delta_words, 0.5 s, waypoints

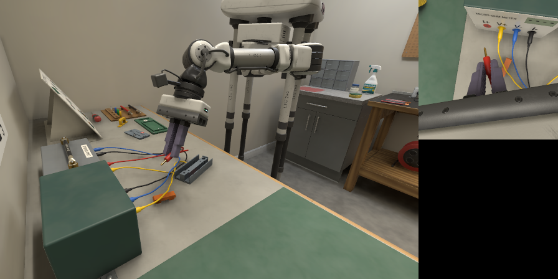R -78 211 413, -24 87 -42, -87 0 49, 11. Base. Camera 372, 1 40 92, 100 -3 0

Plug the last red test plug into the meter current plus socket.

R left 16 down 104 near 62 tipnear 9 cw 22 tipleft 7 close 11 B500500500
